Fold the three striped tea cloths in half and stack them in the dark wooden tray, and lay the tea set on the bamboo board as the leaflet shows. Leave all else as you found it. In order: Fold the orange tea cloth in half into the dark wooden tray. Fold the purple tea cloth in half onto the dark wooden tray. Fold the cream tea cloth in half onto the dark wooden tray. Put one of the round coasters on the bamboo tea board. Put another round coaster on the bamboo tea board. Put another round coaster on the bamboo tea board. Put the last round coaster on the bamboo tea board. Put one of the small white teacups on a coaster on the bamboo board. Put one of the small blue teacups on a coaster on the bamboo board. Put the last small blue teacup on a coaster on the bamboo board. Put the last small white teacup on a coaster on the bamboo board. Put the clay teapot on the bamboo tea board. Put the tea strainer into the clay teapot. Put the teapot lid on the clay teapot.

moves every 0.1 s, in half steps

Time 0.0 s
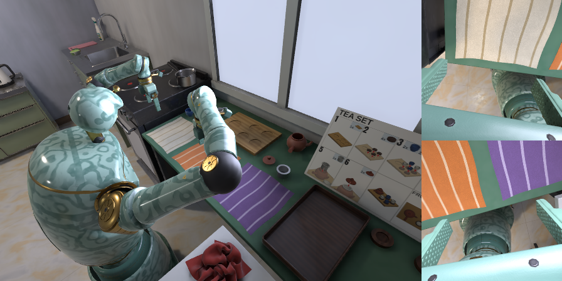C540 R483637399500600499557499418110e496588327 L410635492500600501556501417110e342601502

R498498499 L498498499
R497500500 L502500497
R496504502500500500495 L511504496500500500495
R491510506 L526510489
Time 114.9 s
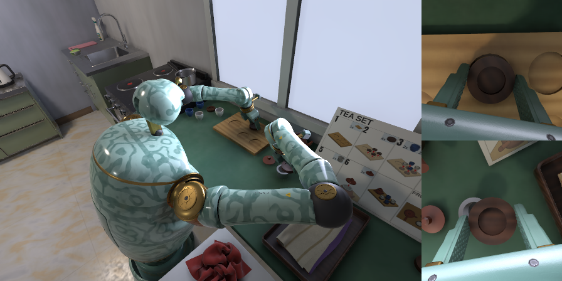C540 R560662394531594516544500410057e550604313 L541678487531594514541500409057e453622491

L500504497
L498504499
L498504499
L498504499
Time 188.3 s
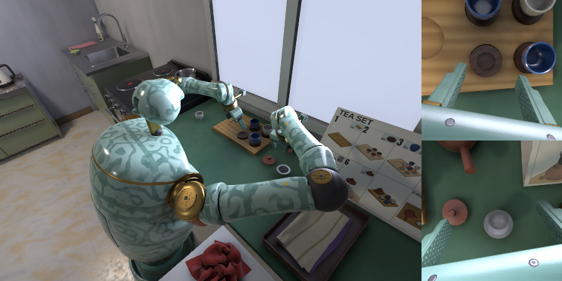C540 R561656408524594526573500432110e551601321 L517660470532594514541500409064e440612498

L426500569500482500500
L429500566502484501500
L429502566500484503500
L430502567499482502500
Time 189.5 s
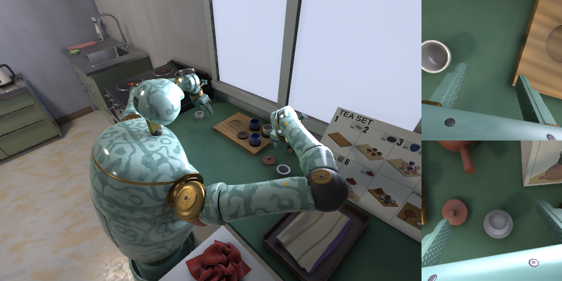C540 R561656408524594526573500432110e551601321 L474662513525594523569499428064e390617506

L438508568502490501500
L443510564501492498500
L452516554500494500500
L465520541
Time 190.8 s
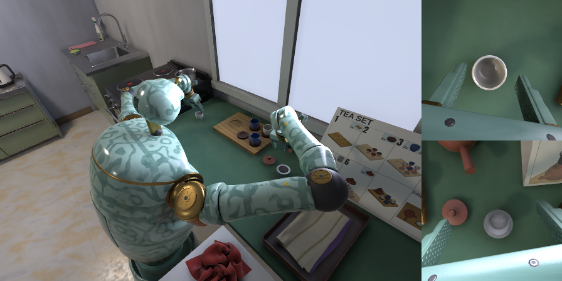C540 R561656408524594525573500432110e551601321 L460669528523594525573500431064e377622503

L500516503
L500520503
L502522501
L502522501
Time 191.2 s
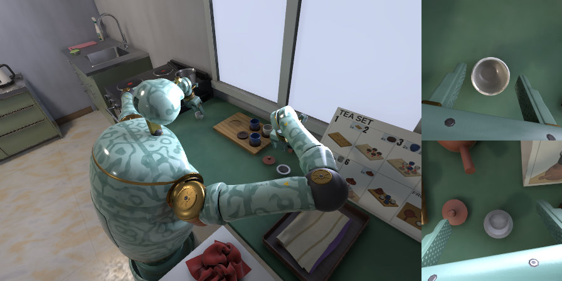C540 R561656408524594525573500432110e551601321 L461674529523594525573500431064e377623503

L502520501
L502518501
L502518501501500498500
L500512500
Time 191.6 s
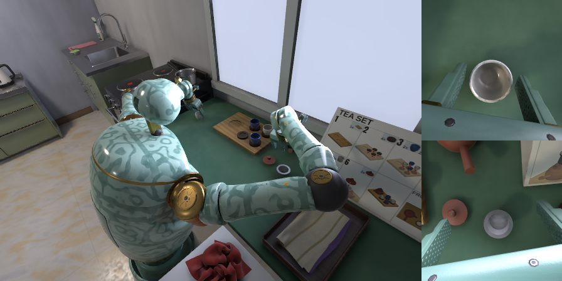C540 R561656408524594525573500432110e551601321 L461678529524594525573500431064e378624503

L500506500
hold
hold
L498500499500500500494
hold
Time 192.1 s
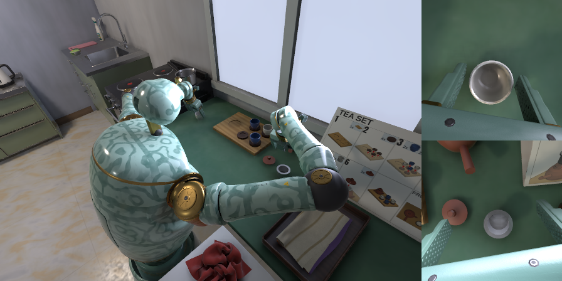C540 R561656408524594525573500432110e551601321 L461678530524594525573500431064e378624503

hold
hold
L500498500500500500493
hold
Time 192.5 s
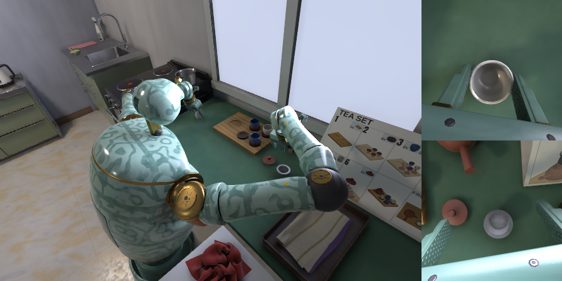C540 R561656408524594525573500432110e551601321 L461678530524594525573500431051e378624503

hold
L498500499500500500493
hold
hold
hold
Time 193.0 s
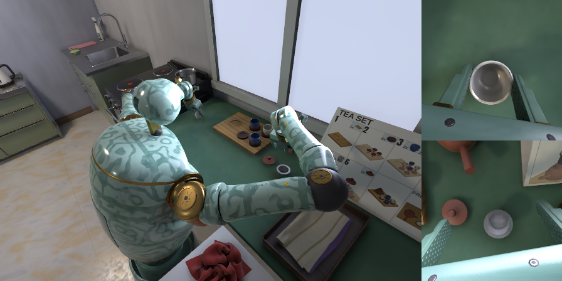C540 R561656408524594525573500432110e551601321 L461678530524594525573500431050e378624503

L498492499500500500494
L500482497
L501466498
L504454495
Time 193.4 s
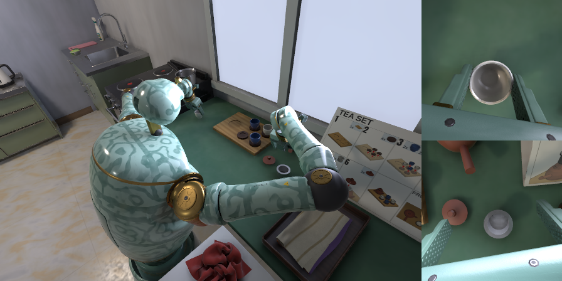C540 R561656408524594525573500432110e551601321 L461674529524594525573500431050e378623503

L515450481499504502500
L529452464499512502500
L544462448500516500500e531480509
L553472437500516500500
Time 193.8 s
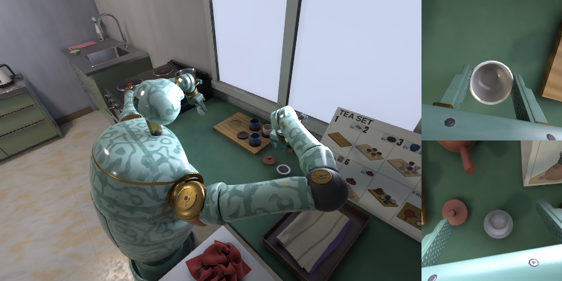C540 R561656408524594525573500432110e551601321 L469665521526594523567500426050e382620504

L554484436500514500500
L555492439500516500500
L556496440500516500500
L558496441500516500500
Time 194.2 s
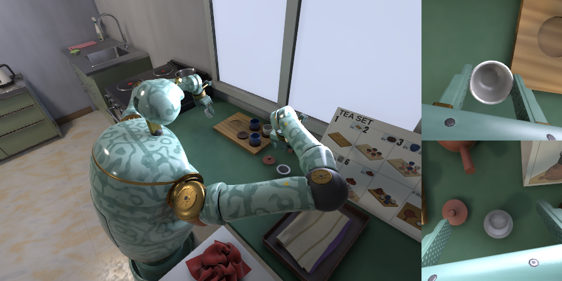C540 R561656408524594525573500432110e551601321 L481663508527594520558501419050e393618507

L561496441498516499500
L561496441498516499500
L562498442500516500500
L562498442500516500500
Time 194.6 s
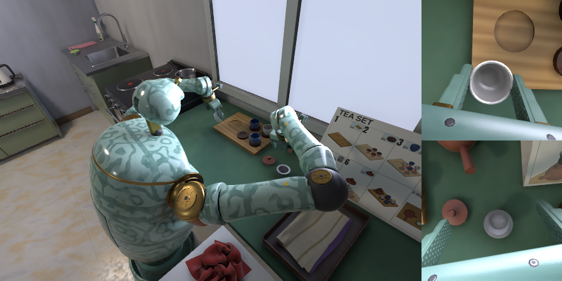C540 R561656408524594525573500432110e551601321 L494663496529594516548500412050e408616507

L562498442500516497500
L562496442500516497500
L564498443500516500500
L564498443500516500500
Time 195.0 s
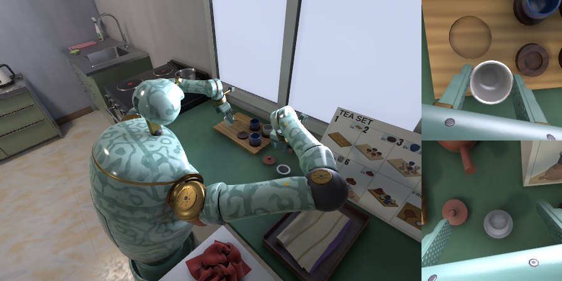C540 R561656408524594525573500432110e551601321 L508663484531594512537500407050e423616505

L561502447501514498500
L557506451501514498500
L550508458500512497500
L542508464498510499500
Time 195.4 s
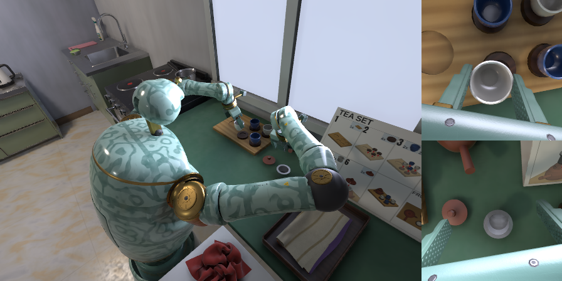C540 R561656408524594525573500432110e551601321 L520665475533594510529500404050e436616500

L527504476500508500500
L516502487
L505500494
hold
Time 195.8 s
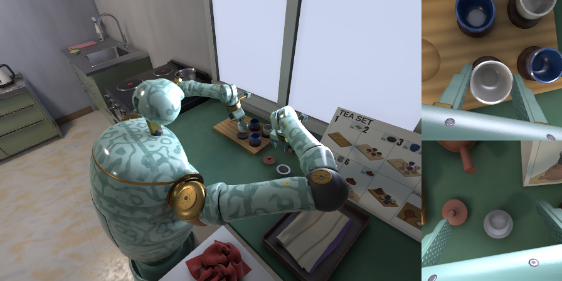C540 R561656408524594525573500432110e551601321 L523665472533594509526500403050e441617498

hold
hold
L500502500
L500506500
L497510500
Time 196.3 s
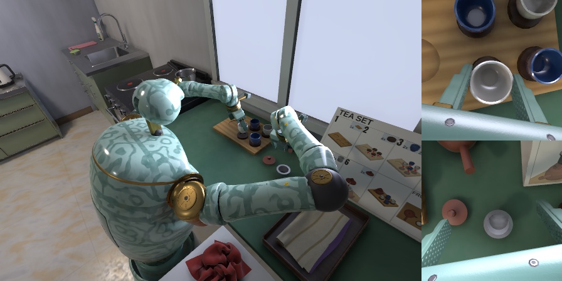C540 R561656408524594525573500432110e551601321 L524666472533594509526500403050e441617498

L497512500
L497514500
L498514499
L498512499
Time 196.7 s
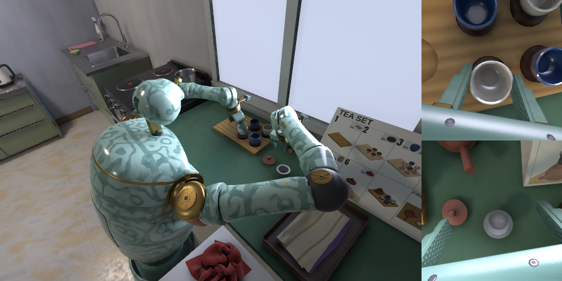C540 R561656408524594525573500432110e551601321 L523670472533594509526500403050e441619498

L498508499
hold
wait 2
L500500500
L500502500
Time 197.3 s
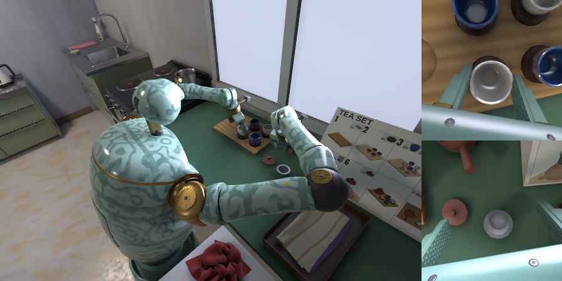C540 R561656408524594525573500432110e551601321 L523671472533594509526500403050e441620498

L498504499
L498504499
L498504499
L500504500
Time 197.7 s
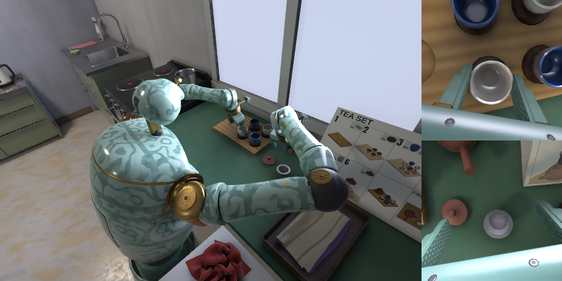C540 R561656408524594525573500432110e551601321 L523672472533594509526500403050e441621498

L500504500
L498502499
L498504499
hold
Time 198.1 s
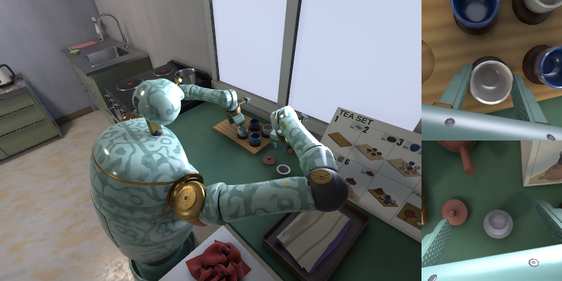C540 R561656408524594525573500432110e551601321 L523672472533594509526500403050e441621498

L498498499
hold
hold
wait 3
L500498500500500500514
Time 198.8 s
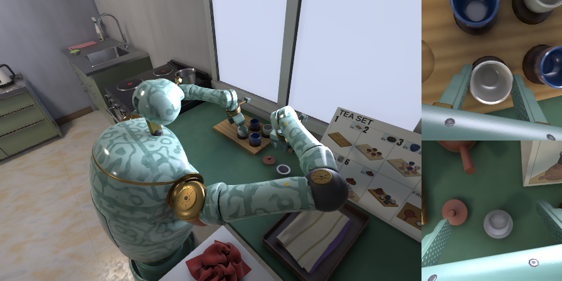C540 R561656408524594525573500432110e551601321 L523672472533594509526500403050e441621498

hold
hold
hold
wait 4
R497496495 L496492499
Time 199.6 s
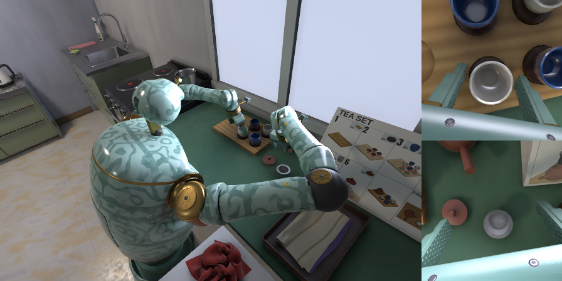C540 R561656408524594525573500432110e551601321 L523672472532594509526500403064e441621498

R495494491499502502500 L494482498
R491492480497504503500 L491466498500502497500
R487490469496506505500 L491454498500502497505
R481486454495510506500 L496454499501498498500
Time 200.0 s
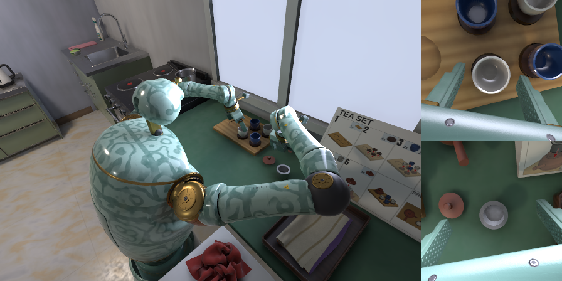C540 R559654403522595523571501429110e550600318 L522665472534594509525500403069e439618499

R477484443492514507500 L504460498503492497509
R472486433492516509500 L514468501501490496500
R467486427492518509500 L525472504501490496508
R465486423492520509500 L533478506502488494500
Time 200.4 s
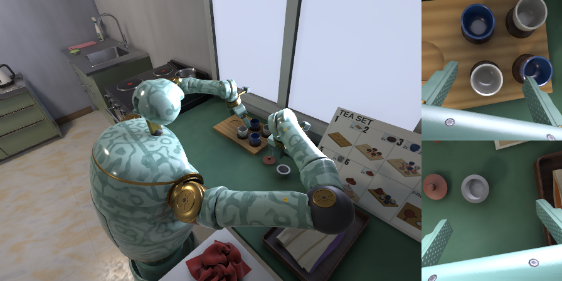C540 R553651388519597515561501421110e547600308 L526659473536593512532500405084e441614497

R464488420492520509500 L539484506502488494509
R463490421491518511500 L543490507502486494500
R462490423491516511500 L548494508503484493509
R461490427494516511500 L555498508503484493500
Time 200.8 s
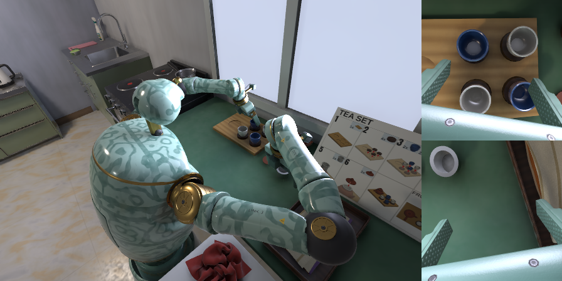C540 R546649372514599508551500414110e542602296 L536657475538591518542500409102e448612493

R463490431494514511500 L561500508503484493506
R465492441495512509500 L559502506503484493500
R471494453495510506500 L552502506503486493500
R480496468496508505500 L535502505502492494500
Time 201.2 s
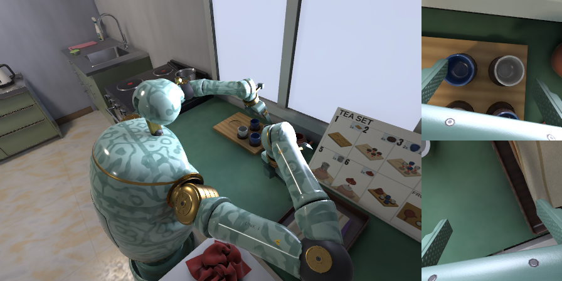C540 R539648360509599505543500410110e538606287 L548658476540589523552500414108e457613486

R488496480497504503500 L520502504503496497500
L510500500
L503500500
R498500499
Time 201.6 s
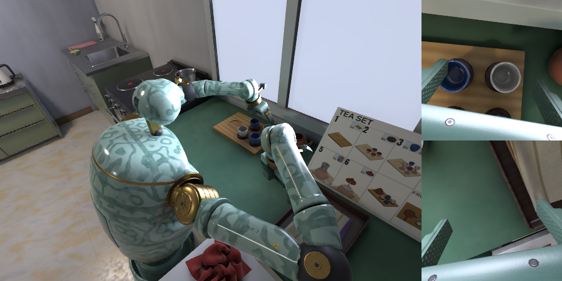C540 R538647359508600504542500409110e537608285 L550658476540588525552500415108e459614484

hold
B500500499
B500500489
B500500472
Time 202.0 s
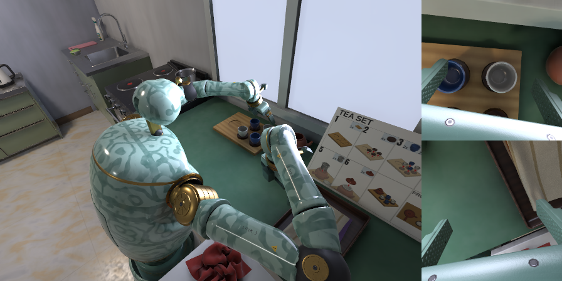C540 R538647356508600503540500408110e536608284 L552658474541588524550500414108e460614484

B500500456
B500500444
B500500442
B500500446
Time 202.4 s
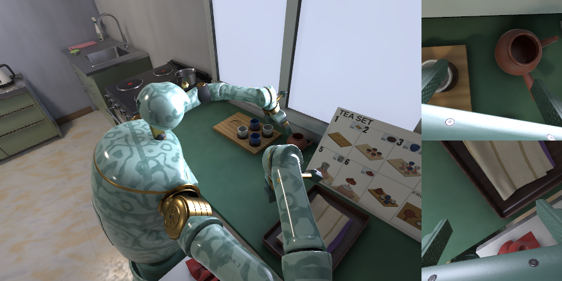C540 R536647336509600502525500403110e523608266 L568658450544588517536500407108e478614475

B500500459
B500500478
hold
hold
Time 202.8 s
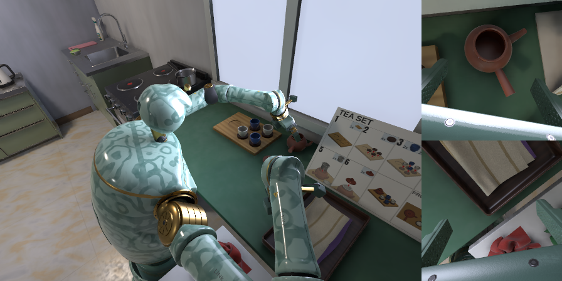C540 R534647329509600502520500402110e515608258 L573658441545588515531500405108e487614470

hold
hold
L500502500
L503506504
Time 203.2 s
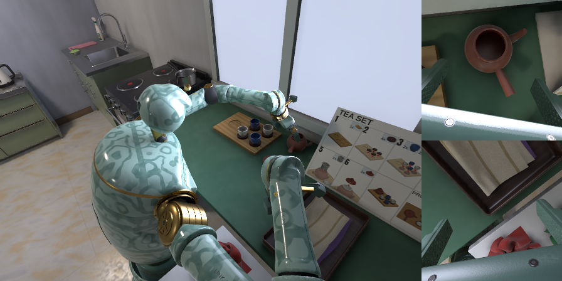C540 R534647329509600502520500402110e516608258 L573658441545588515531500405108e487614470

L508512506
L512516508
L516522508
L518528509500498500500
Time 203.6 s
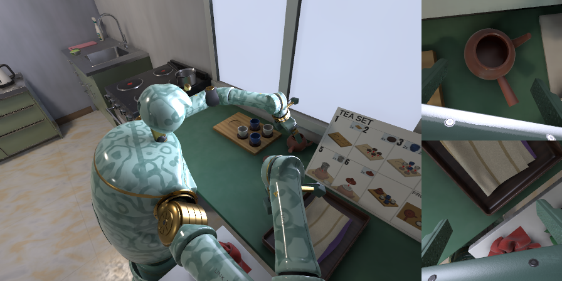C540 R534647329509600502520500402110e516608258 L576663443545588515531500405108e488617469

L518532509
L519532511
L520534509
L518534509
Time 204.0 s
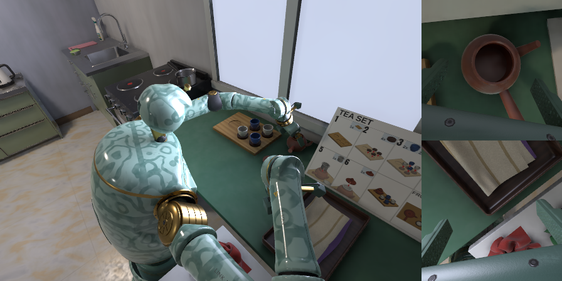C540 R534647329509600502520500402110e516608258 L580670445544589515532500405108e490621466

L517534506
L517530506
L514528504
L510522502
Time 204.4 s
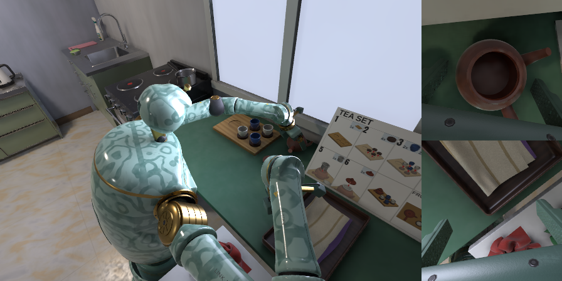C540 R534647329509600502520500402110e516608258 L584677447544589515532500405108e491626462

L508514502
L504508502
hold
L500500500
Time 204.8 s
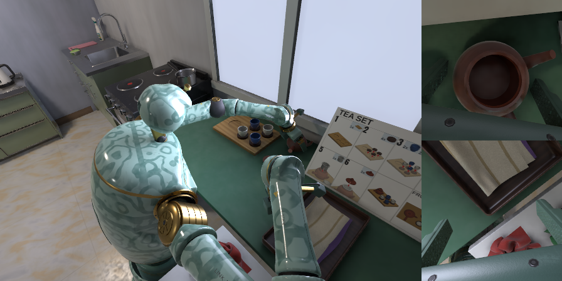C540 R534647329509600502520500402110e516608258 L585679447544588515532500405108e492627461

hold
L498498499500500500492
L498498499
hold
hold
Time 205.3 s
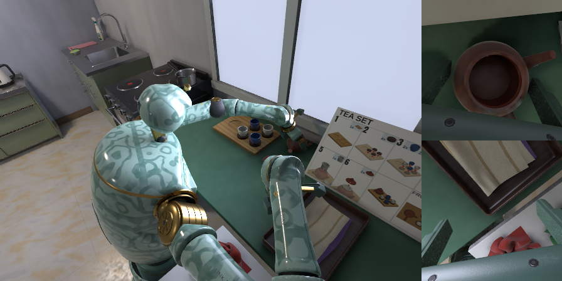C540 R534647329509600502520500402110e516608258 L585679447544588515532500405100e492627461

L500498500500500500490
hold
hold
hold
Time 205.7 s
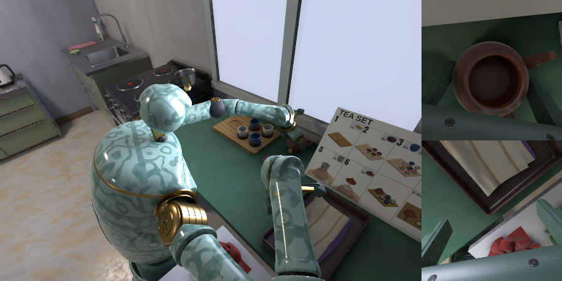C540 R534647329509600502520500402110e516608258 L585679447544589515532500405090e492627461

L498498499501500498490
hold
hold
hold
L498500499500500500490
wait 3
L498494499
